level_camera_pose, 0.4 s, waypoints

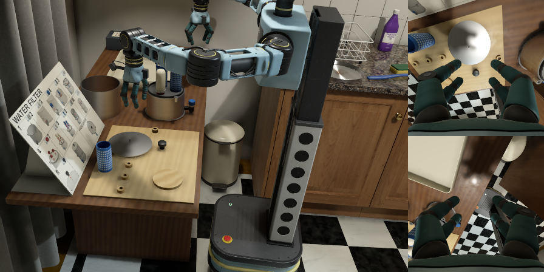R 20 640 1785, -1 100 0, 92 1 38, 55, tips 18 -36 131, 19 36 131, -19 36 131, -19 -36 131. L -193 690 1276, 1 100 0, 27 -1 96, 49, tips 19 33 131, 19 -33 131, -19 -33 131, -19 33 131. Base. Camera 1681, 4 54 84, 100 -7 0
R505660696499600500592501538055t500500500i500500500m500500500r500500500 L452672569501600500527499596049t500500500i500500500m500500500r500500500 B500500500

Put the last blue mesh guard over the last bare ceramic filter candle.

R505660696499600500592501538056t500501500 L433683530500600500487500599049
